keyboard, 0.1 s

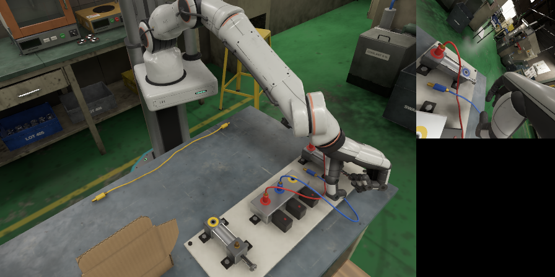R 327 604 449, 10 94 -32, 95 1 31, 15, tips 24 41 155, 25 94 157, 9 62 105, -14 57 94, -31 55 84. Base. Camera 1476, -4 65 76, 100 6 0

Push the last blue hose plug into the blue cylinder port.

> d3 f8 s1
